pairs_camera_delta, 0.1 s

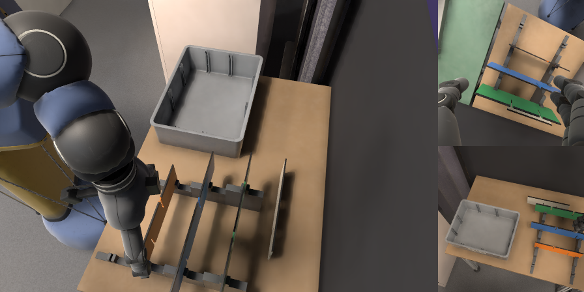R -135 137 563, 1 55 84, -10 -83 55, 142, tips 0 -83 177, 15 81 179, -15 81 179. Base. Camera 928, -2 -55 -83

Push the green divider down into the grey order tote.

position x=+17 y=-2 z=+20 rotation rx=+0.4 ry=-3.5 rz=-4.9 grip=-16 thumb thumb_x=+0 thumb_y=+8 thumb_z=-1 index index_x=+0 index_y=-10 index_z=-1 middle middle_x=+0 middle_y=-10 middle_z=-1 | base forward=+0 left=+0 turn_left=+0.0
